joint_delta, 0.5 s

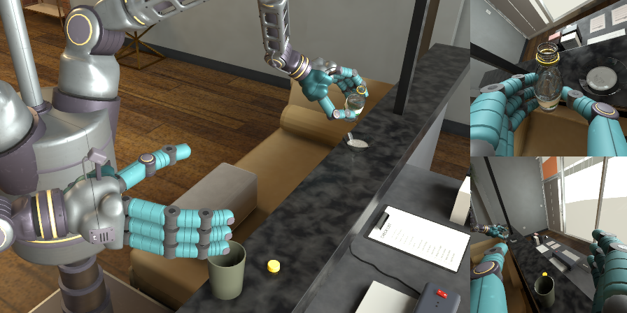R joints 25 30 -4 132 92 70 -76, 625 -110 344, 56 83 -7, 82 -56 -12, 202, tips 0 -119 232, 37 116 235, 0 116 235, -37 116 235. L joints 10 54 -63 112 152 50 -88, 572 853 120, 60 55 -58, 17 -80 -58, 55, tips 0 42 231, 37 -36 234, 0 -42 234, -37 -37 234. Torso joints 282. Camera 1086 -665 874, -47 70 -54, 83 56 0

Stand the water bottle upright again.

R500498500501500499501500i500500500m500500500r500500500 L504475518510494491531485t500475492i500515496m500513497r500514496 T499
